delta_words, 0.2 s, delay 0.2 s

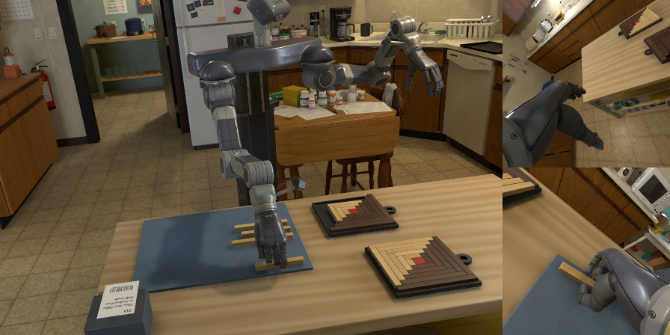R 21 679 994, 4 100 1, 14 0 -99, 11, tips 17 29 107, 18 65 108, 6 43 74, -10 40 66, -21 39 60. L 567 412 1611, 0 100 0, -42 0 91, 96, tips 15 12 123, 21 -106 124, 4 -106 125, -13 -107 122, -28 -104 102. Base. Camera 696, -3 38 92, 100 8 0

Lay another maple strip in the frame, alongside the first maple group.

R right 0 close 7t500505500i500495500m500500500r500500500l500500500 L right 0 B500500500
